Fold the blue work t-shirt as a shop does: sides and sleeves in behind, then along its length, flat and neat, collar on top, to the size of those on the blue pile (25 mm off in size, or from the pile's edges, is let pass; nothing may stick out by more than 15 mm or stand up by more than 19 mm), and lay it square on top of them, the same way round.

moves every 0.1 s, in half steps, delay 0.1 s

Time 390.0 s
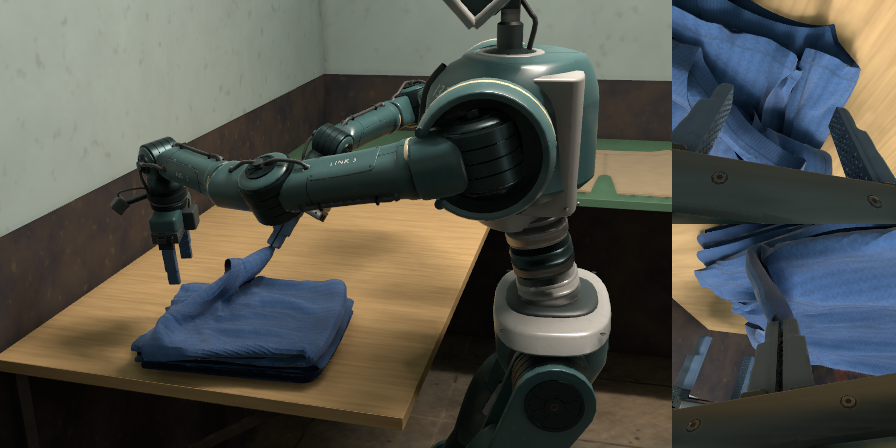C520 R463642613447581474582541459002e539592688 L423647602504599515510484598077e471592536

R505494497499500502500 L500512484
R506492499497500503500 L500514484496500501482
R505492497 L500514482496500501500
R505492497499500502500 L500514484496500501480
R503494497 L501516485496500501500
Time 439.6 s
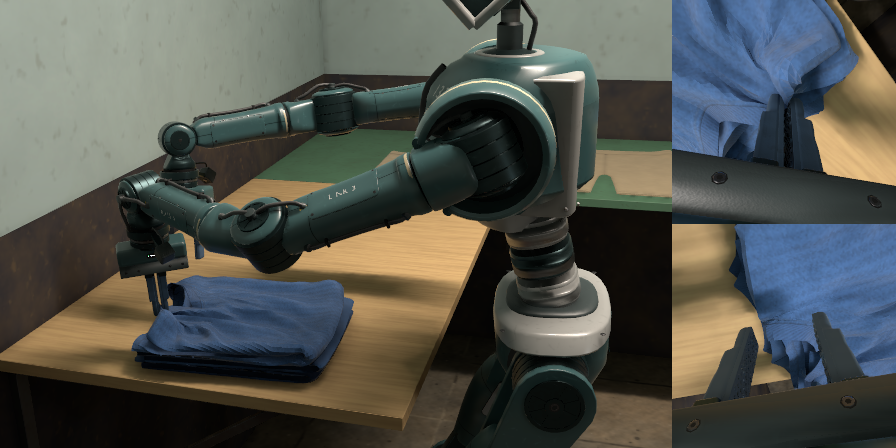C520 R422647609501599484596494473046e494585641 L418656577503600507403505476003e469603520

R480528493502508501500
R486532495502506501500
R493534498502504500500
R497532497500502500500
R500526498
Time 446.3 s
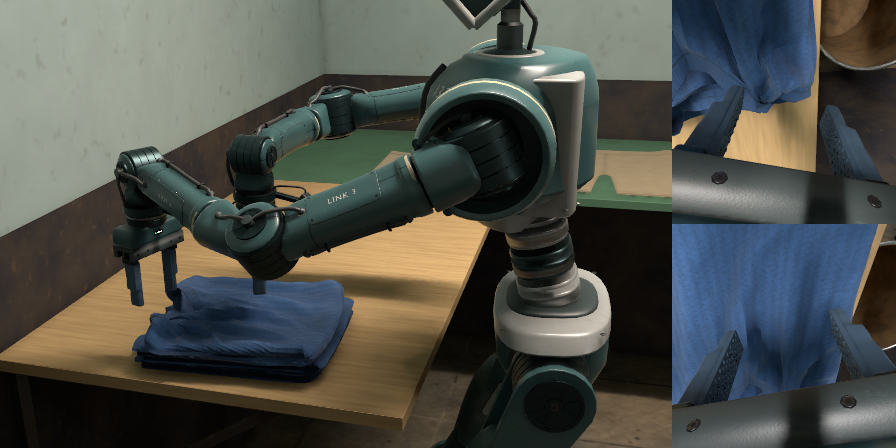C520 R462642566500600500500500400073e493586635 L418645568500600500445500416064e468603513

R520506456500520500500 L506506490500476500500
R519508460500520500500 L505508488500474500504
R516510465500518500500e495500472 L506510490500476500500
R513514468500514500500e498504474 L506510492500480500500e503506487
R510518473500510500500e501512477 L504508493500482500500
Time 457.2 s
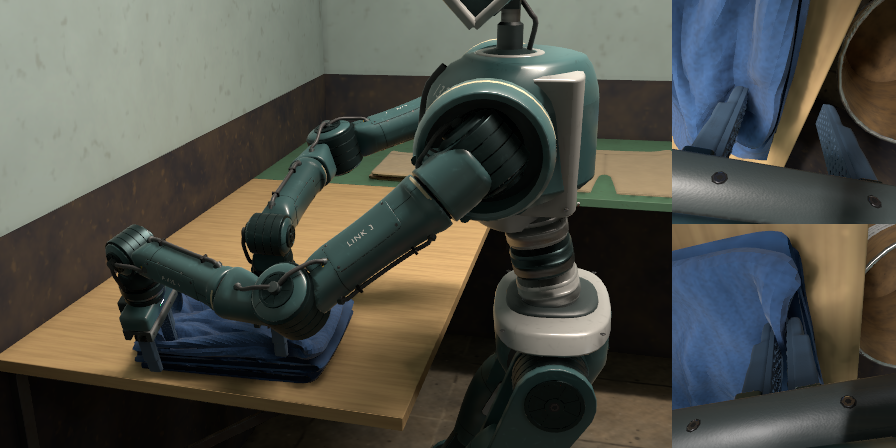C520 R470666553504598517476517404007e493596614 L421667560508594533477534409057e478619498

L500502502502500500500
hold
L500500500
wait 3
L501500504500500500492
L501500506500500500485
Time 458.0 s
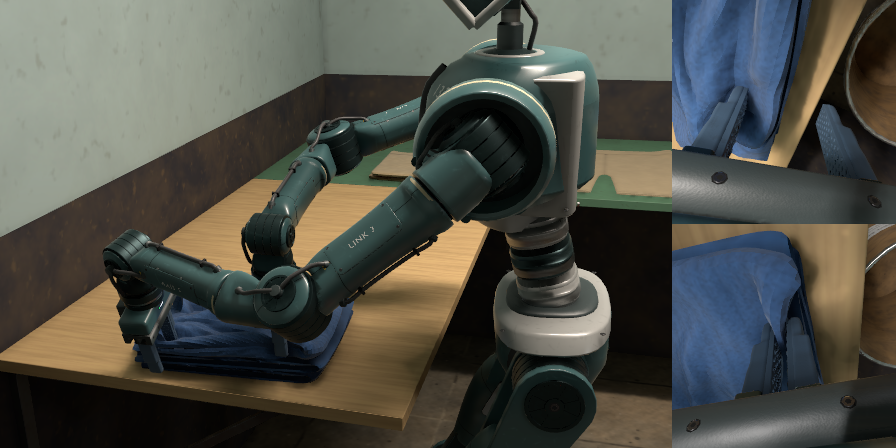C520 R470666553504598517476517404007e493596614 L421667561509593535478536409057e478619498

L502498508
L502498508500500500488
L502500508
L501500506500500500494
L501498506
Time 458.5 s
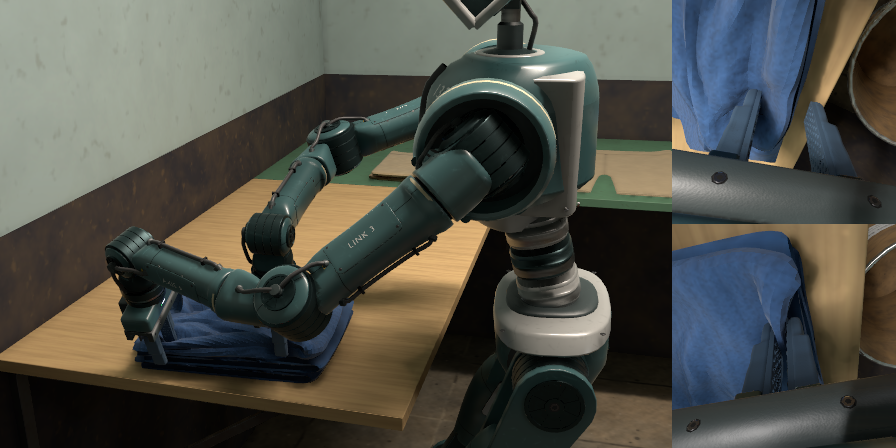C520 R470666553504598517476517404007e493596614 L421667562508593535478536409036e478619499

L501500506502500500495
L501500506504500499500
L501500506505500497495
L501500506506500499492
L501500506504500499490
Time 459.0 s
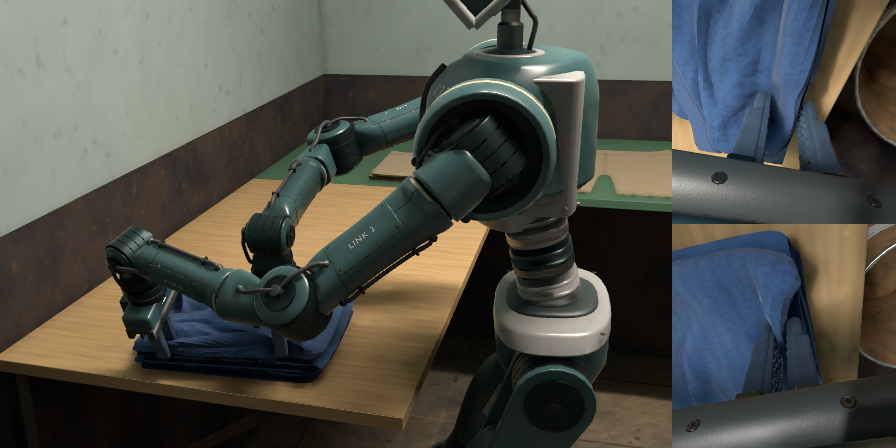C520 R470666553504598517476517404007e493596614 L422666564510592538478539411018e478619500

L501500506504500499496
L501500504504500499497
L501500506
L501498506500500500493
L502498508
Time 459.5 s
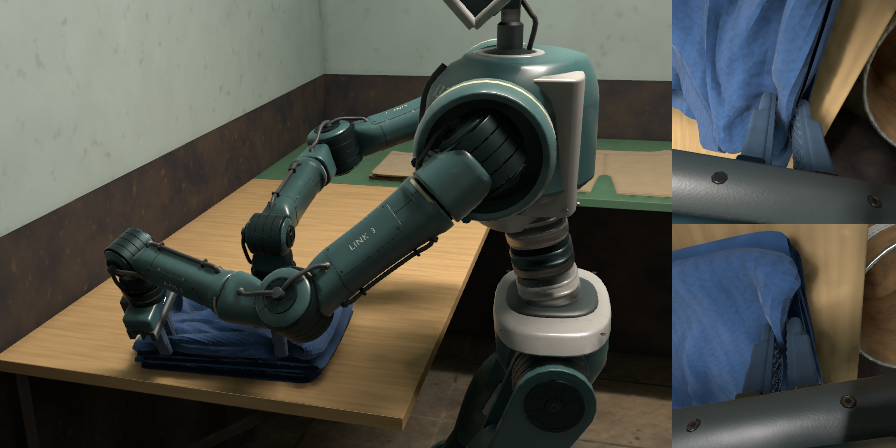C520 R470666553504598517476517404007e493596614 L422666565510591541478542412014e478620500

L501498506
hold
L499500502502502500497
hold
L500500500500500500500
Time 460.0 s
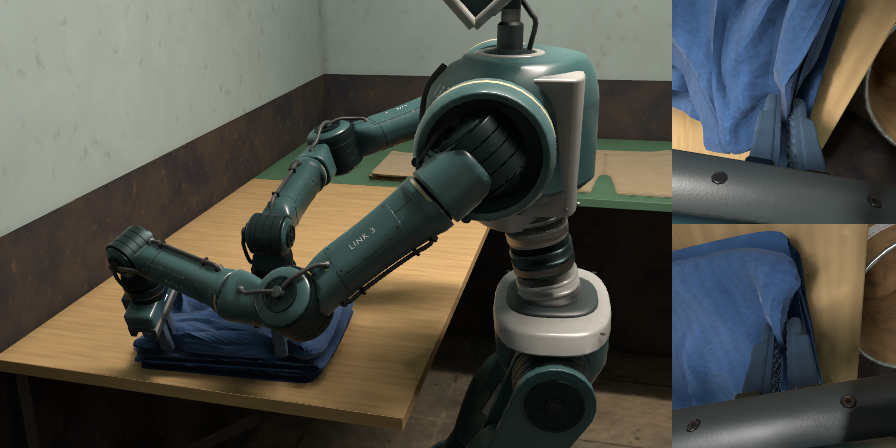C520 R470666553504598517476517404007e493596614 L422665566511591541478542412007e478619500

L500500500
L500502500
hold
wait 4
R499496502498500500500 L500496500496500501500
R499490502494500501500 L500492500492500502500
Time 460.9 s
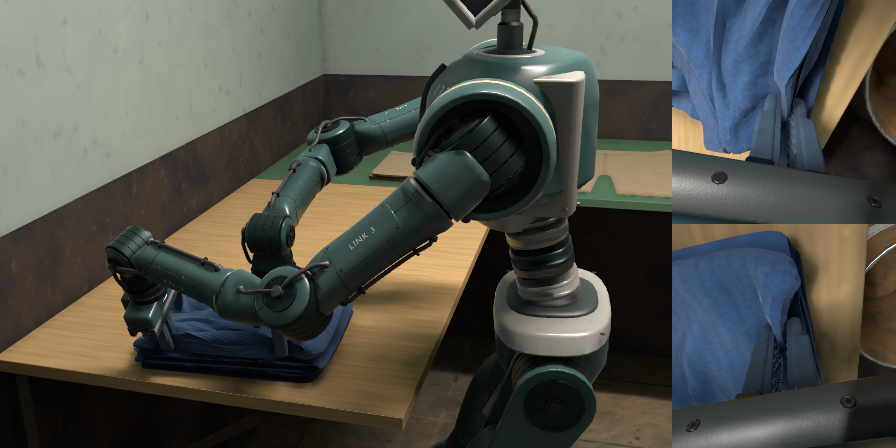C520 R470666553504599517476517404007e493596614 L422665566510591540478542412007e478619500

R501484504490500502500 L500486502486500503500
R499478504486500503500 L501482504483500504500
R499472502483500504500 L499476504479500505500
R499472504483500504500 L499476504475500506500
R501474506483500504500 L499476504475500506500
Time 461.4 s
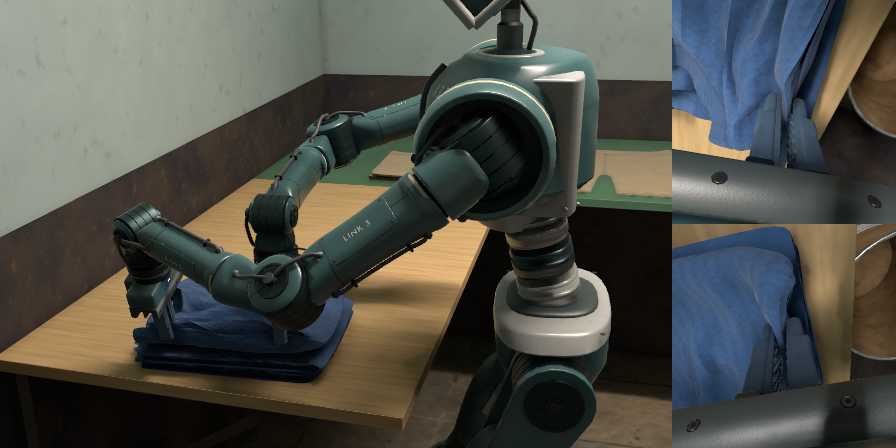C520 R470659554501600503476504403007e493595624 L422660567506597523476524406007e475615504

R502478508481500505500 L500476506475500506500
R502480508481500505500 L500478508475500506500
R502482510482500502500 L500478510473500507500
R500482510482500502500 L501480512473500507500
R501484512481500505500 L501480514475500506500
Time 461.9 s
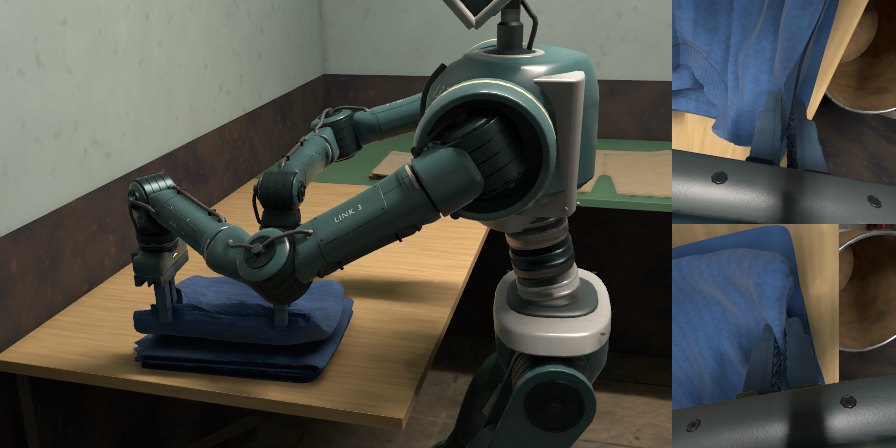C520 R470654556497599486476486404007e495595637 L423654569500600499475499403007e471609513

R502488516481500505500 L501482514475498506500
R502490518481500505500 L502484516473500507500
R505490519481500505500 L503488520472500505500
R505492521481500505500e522502548 L504490524474500504500
R505494521484500504500e524502546 L506492523477500506500
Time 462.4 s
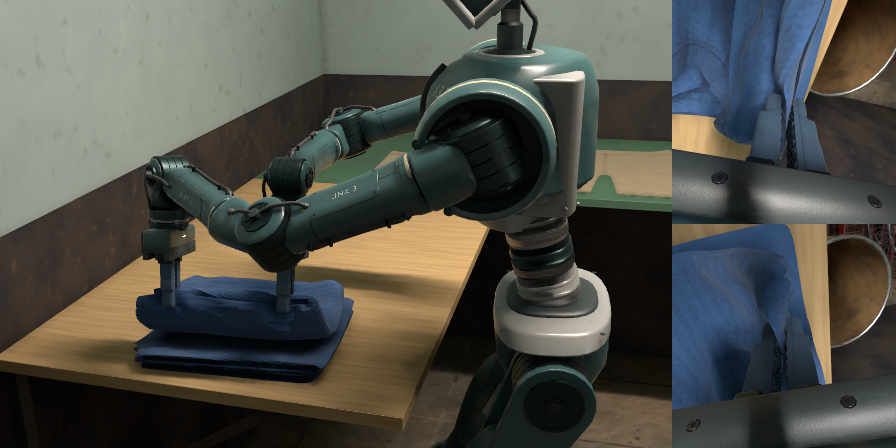C520 R471651561492595469477468408007e501597650 L423651574494597475477475406007e471602527

R505496519486500503500 L506494523481500507500
R504498516488500503500 L502496518484500504500
R503498512492500502500 L503498514488500503500
R501498506
R500500502498500500500 L500500502
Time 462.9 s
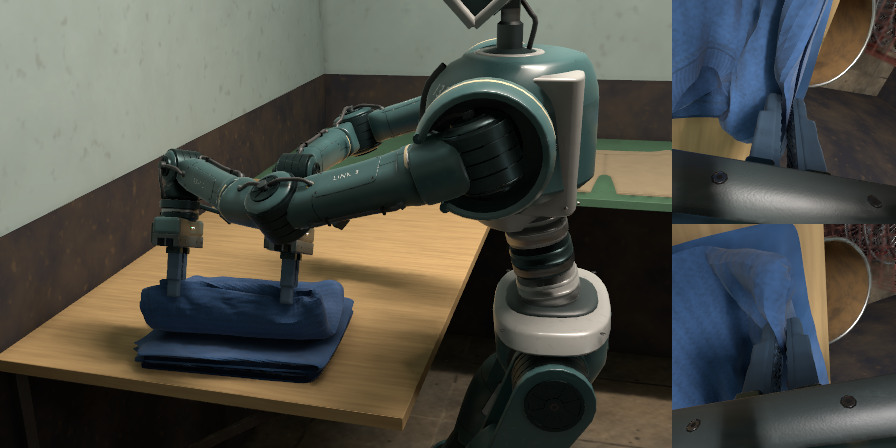C520 R472650565490591461478460411007e506599658 L424650579491593463478462410007e473598537

hold
R500500500
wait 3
B500499500
B500495500
B500490500
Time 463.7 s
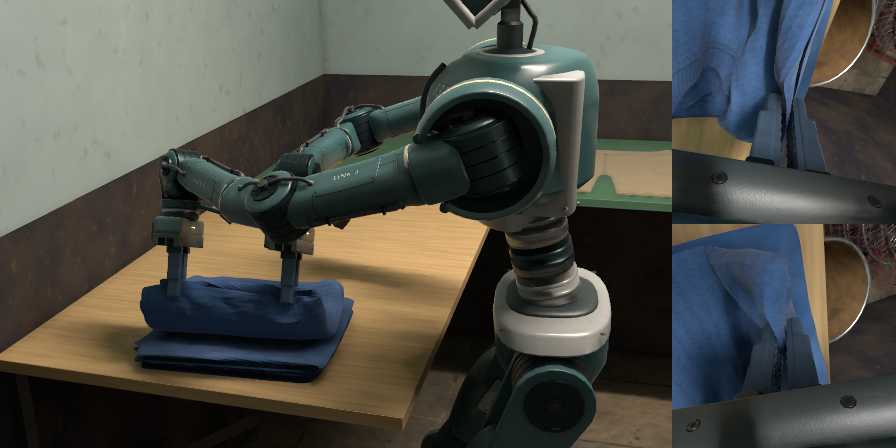C520 R472650566490591460478459411007e506599658 L424650579491593464478463410007e473598538

B500484500
B499480500
B499475500
B499472500
B500469500
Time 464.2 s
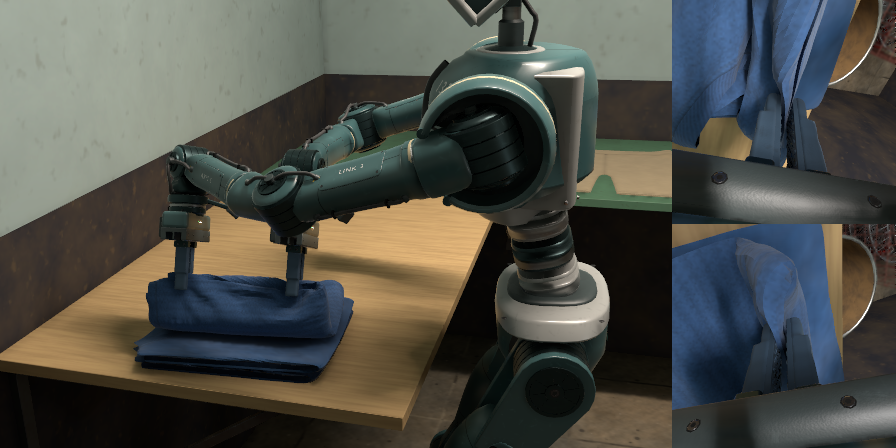C520 R475650575490591461478459411007e509599669 L427650589491593464478463410007e476598549

B500466500
B499464501
B499463501
B499463500
B499463500
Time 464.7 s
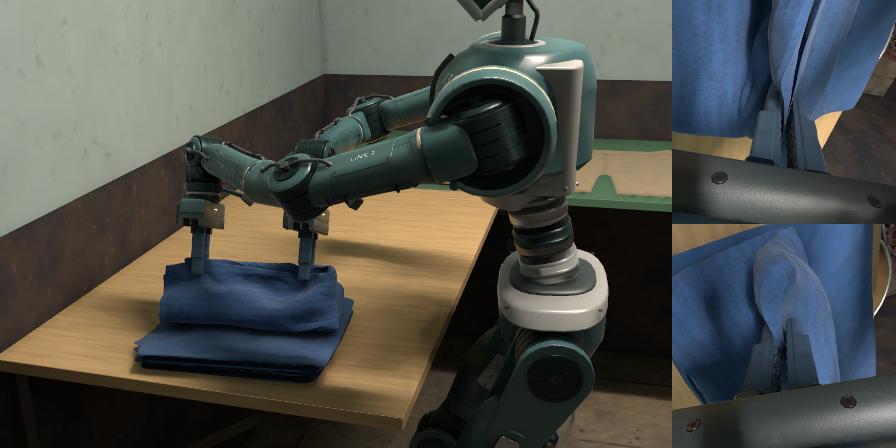C520 R479650594490591460478459411007e514599688 L432649607491593464478463410007e481598567

B499464500
B499466500
B499469500
B500472500
B500475500
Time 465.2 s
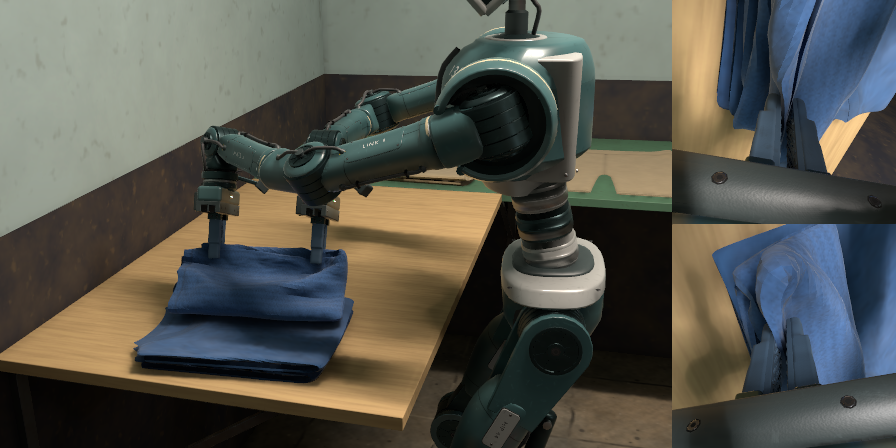C520 R484650611490591460478459412007e519599705 L437650625491593464478463410007e486598585

B500479500
B499484501
B499489500
B500494500
hold
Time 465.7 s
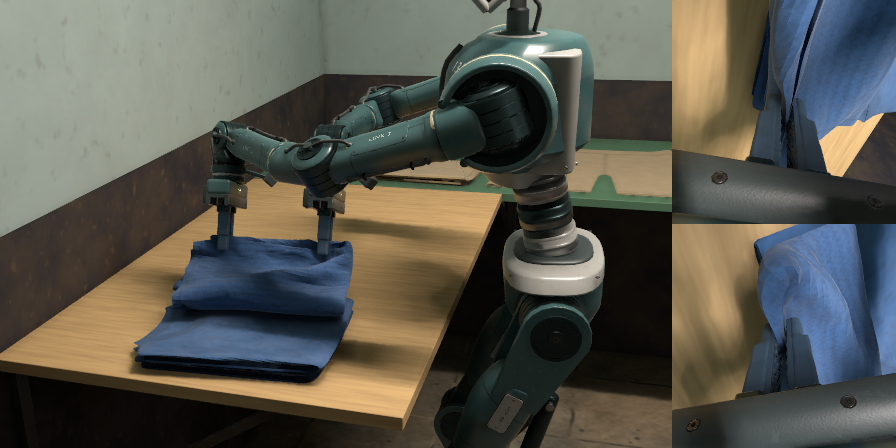C520 R487650620490591460478459412007e521599712 L439650633491593464478463410007e488598592

hold
hold
hold
hold
hold
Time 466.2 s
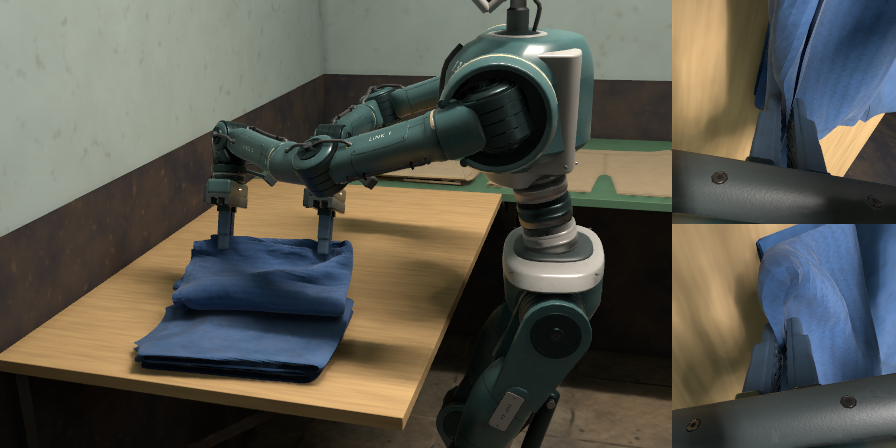C520 R487650620490591460478459411007e521599713 L439650633491593464478463410007e488598592

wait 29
B500498500
B500494500
B500489500
B500484500
B499479500
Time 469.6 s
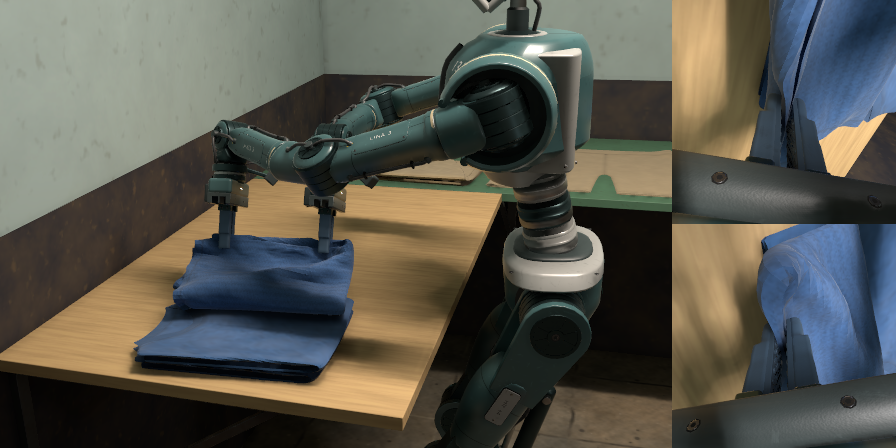C520 R487650623490591460478459411007e522599717 L440650636491593464478463410007e489598596

B499475499
B499471499
B499468500
B499466500
B499465500
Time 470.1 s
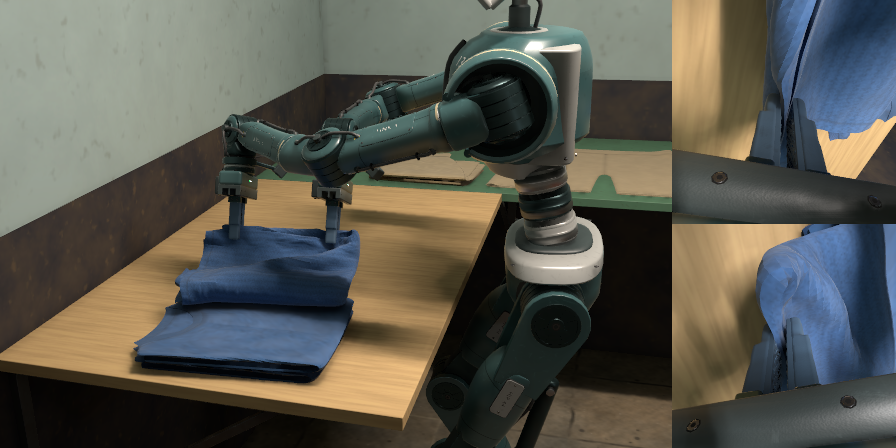C520 R491650638490591460478459412007e526599732 L444650651491593464478463410007e493598611

B500463499
B500463499
B499463500
B499464500
B499466500
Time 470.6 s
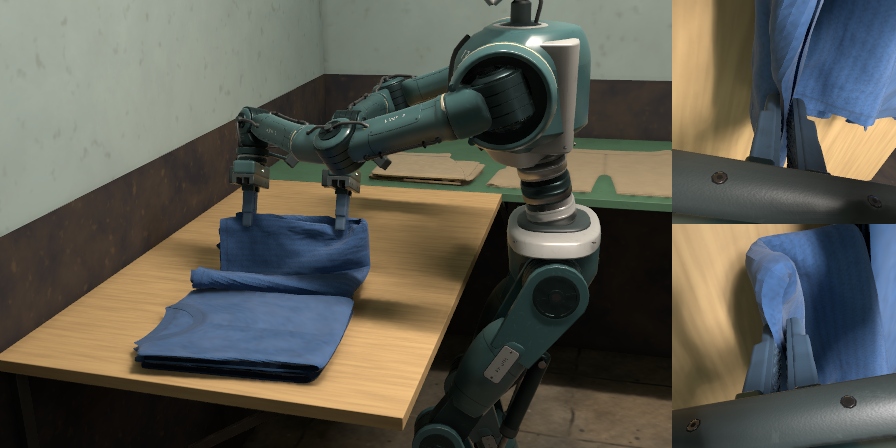C520 R496650655490591460477459412007e530599748 L448650669491593464478463410007e497598627

B499469499
B499472500
B500475500
B500479500
B500484499
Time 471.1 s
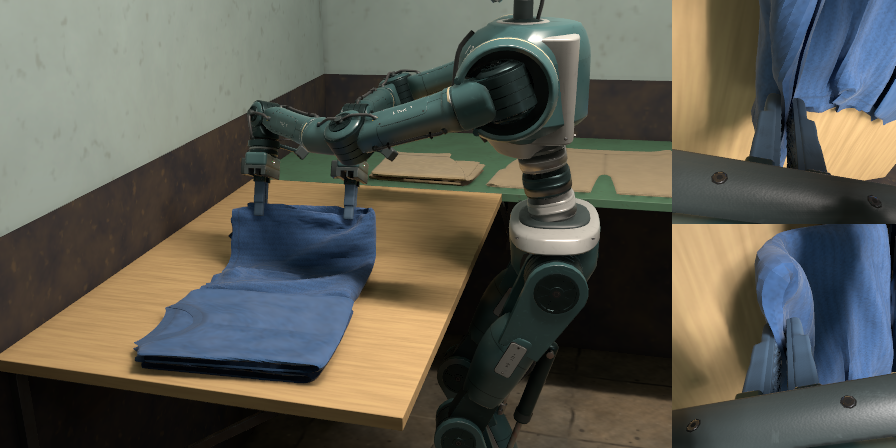C520 R500650671490591460477459412007e535599764 L453649685491593464478463410007e502598643

B499489500
B499494500
hold
hold
hold
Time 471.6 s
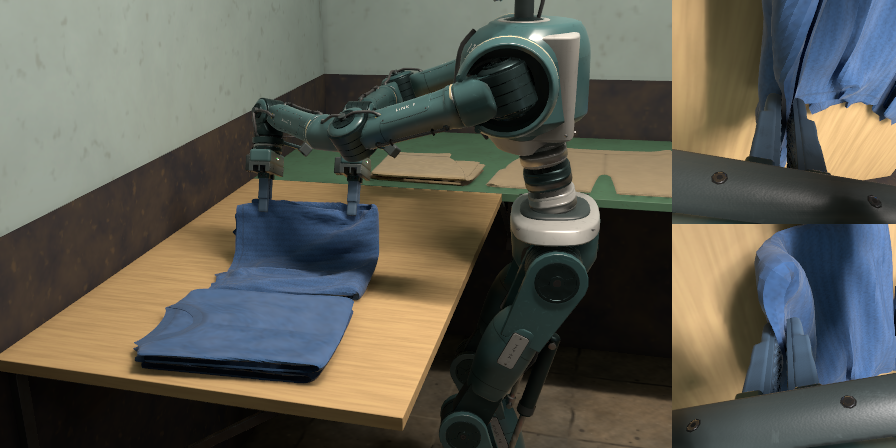C520 R502650676490591460477459412007e537599769 L454650690491593464478463410007e503598648

hold
hold
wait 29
R501504504 L500504502
R501508506502500500500 L501508506502500500500
R502514510504500499500 L503514512504500499500
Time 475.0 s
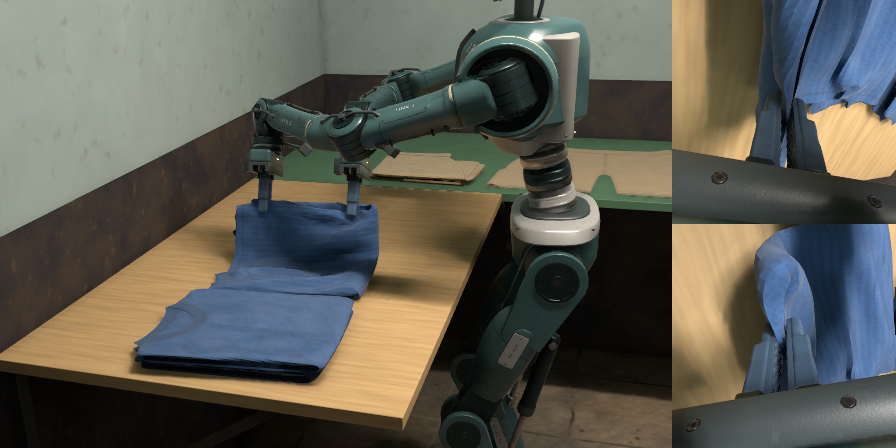C520 R502651677490591461477459412007e537599769 L454650690491593464478463410007e503598648

R501520514504500499500 L503520514506500499500
R502524516506500499500 L502524516506500499500
R504526516506500499500 L502526516506500499500
R504526516506498499500 L501526514508500498500
R502528516506498499500 L501528514508500498500
